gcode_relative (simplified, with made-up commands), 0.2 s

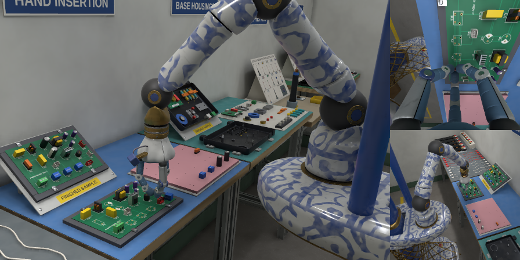R 386 316 48, -1 -1 -100, 94 -35 0, 4, tips 0 -10 147, 9 5 147, -8 4 147. Base. Camera -248 958 510, 60 -74 -31, -77 -64 5

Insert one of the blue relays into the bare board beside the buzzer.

G91 G1 X0.3 Y-2.8 Z5.7 A-1.7 B0.7 C5.0 S6.1
